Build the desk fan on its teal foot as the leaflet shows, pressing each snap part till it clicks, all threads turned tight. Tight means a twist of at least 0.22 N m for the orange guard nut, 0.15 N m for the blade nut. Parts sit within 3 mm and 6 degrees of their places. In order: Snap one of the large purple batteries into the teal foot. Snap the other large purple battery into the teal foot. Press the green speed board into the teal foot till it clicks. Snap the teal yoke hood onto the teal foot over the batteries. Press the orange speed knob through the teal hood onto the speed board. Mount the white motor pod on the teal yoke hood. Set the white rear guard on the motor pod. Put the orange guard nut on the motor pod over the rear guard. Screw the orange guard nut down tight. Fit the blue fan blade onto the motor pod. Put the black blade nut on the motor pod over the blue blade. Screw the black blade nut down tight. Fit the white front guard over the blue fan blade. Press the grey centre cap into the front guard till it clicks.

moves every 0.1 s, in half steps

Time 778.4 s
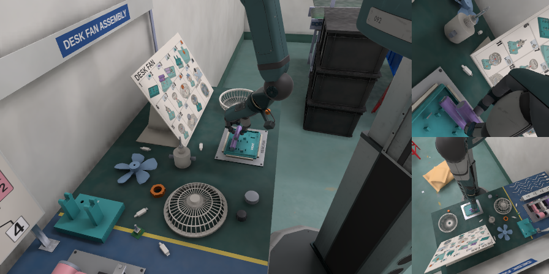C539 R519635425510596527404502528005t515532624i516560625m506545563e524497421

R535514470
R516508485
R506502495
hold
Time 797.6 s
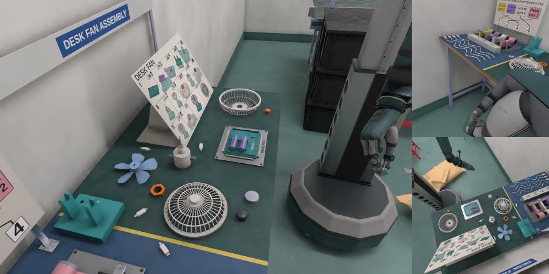C539 R602618369516583447405499469002t515534624i516557626m507544563e624489414

B470499514
B477499509
B484499506
B491499504
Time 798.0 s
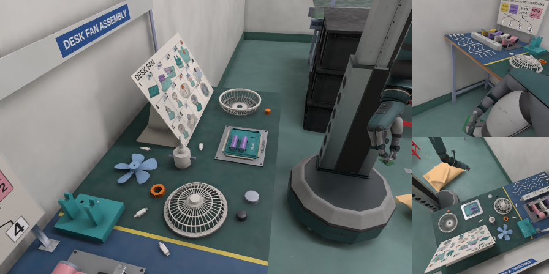C539 R609618377518583447406499466002t515534624i516557626m507544563e630489423

hold
hold
R480506516500506500500 B500500500
R458510537500512500500
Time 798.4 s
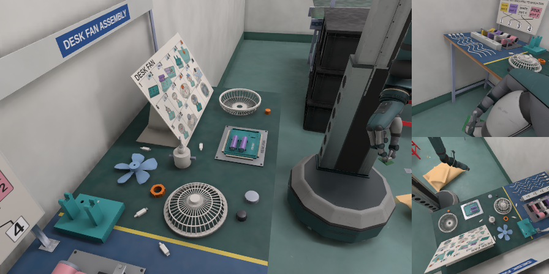C539 R608619379517583447405499468002t515534624i516557626m507544563e629490424

R439514552500516500500
R430518559500520500500
R425520563500522500500
R424520564500522500500
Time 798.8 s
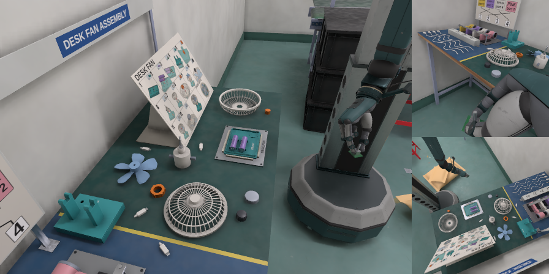C539 R594623390510583445402499481002t515534624i516557626m507544563e620493431

R422518566501520502500
R422518566501520502500
R422518566500520500500
R423520567500520500500
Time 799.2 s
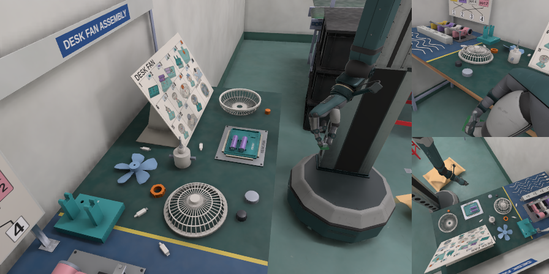C539 R577627403501583444400499496002t515534624i516557626m507544563e611497441

R422520569500520500500
R422518569500520500500
R423518567500518500500
R422518566501518502500
